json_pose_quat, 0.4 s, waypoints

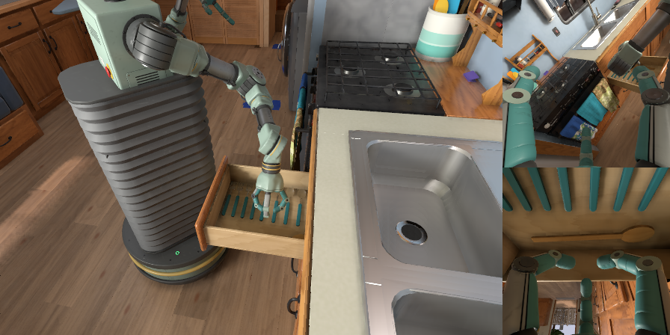R 199 -512 650, -29 -30 -91, 29 -93 21, 36, tips 0 -26 133, 23 13 133, -23 13 133. L 429 79 1138, 18 -93 -31, -98 -18 -2, 142, tips 0 82 147, 71 -41 147, -71 -41 147. Camera -178 -1016 1419, 40 63 -67, 83 -56 -3
{"right": {"position": [0.199, -0.512, 0.650], "rotation": [0.132, 0.969, 0.125, -0.167], "gripper": 0.036, "thumb": [0.000, -0.026, 0.133], "index": [0.023, 0.013, 0.133], "middle": [-0.023, 0.013, 0.133]}, "left": {"position": [0.429, 0.079, 1.138], "rotation": [0.369, 0.619, -0.522, 0.456], "gripper": 0.142, "thumb": [0.000, 0.082, 0.147], "index": [0.071, -0.041, 0.147], "middle": [-0.071, -0.041, 0.147]}}

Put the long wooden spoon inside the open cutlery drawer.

{"right": {"position": [0.183, -0.463, 0.727], "rotation": [0.130, 0.969, 0.124, -0.170], "gripper": 0.037}}
